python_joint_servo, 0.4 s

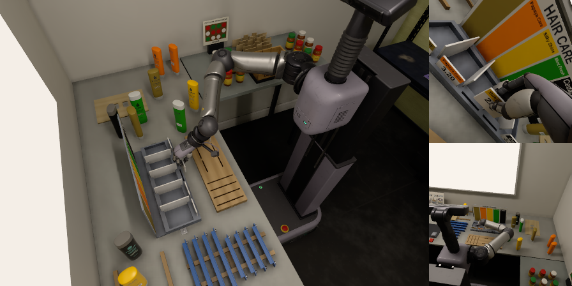R joints 88 41 78 102 -136 -67 74, 564 -87 87, 5 -10 -99, 100 0 5, 0, tips 13 35 104, 21 45 105, 5 45 105, -8 35 48. Torso joints 808. Base. Camera 677 472 955, -24 -55 -80, -92 39 1
arm.servo_j([1.534, 0.712, 1.361, 1.786, -2.366, -1.167, 1.283])
arm.gripper.move(0.000)
arm.move_thumb(0.013, 0.035, 0.104)
arm.move_index(0.021, 0.045, 0.105)
arm.move_middle(0.005, 0.045, 0.105)
arm.move_ring(-0.008, 0.035, 0.048)
torso.move(0.808)
base.move(0.000, 0.000, 0.000)

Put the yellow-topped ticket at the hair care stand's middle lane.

arm.servo_j([1.478, 0.627, 1.322, 1.676, -2.435, -1.110, 1.323])
arm.move_thumb(0.018, 0.068, 0.083)
arm.move_index(0.015, 0.027, 0.096)
arm.move_middle(0.004, 0.028, 0.094)
arm.move_ring(-0.008, 0.036, 0.047)
